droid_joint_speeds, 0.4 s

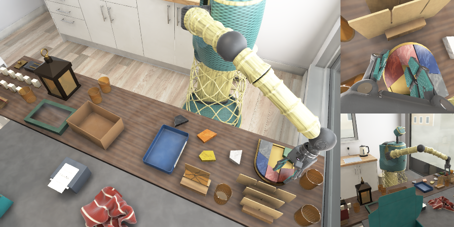R joints 110 -14 46 60 117 72 119, 866 208 59, 18 -29 -94, -84 -54 1, 52. Torso joints 573. Base. Camera 1312 -231 1002, -62 -7 -78, -8 100 -2

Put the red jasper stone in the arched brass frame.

[-0.03, -0.01, -0.01, -0.01, -0.01, -0.01, 0.00, 0.62, 0.000, 0.000, 0.000, 0.000]
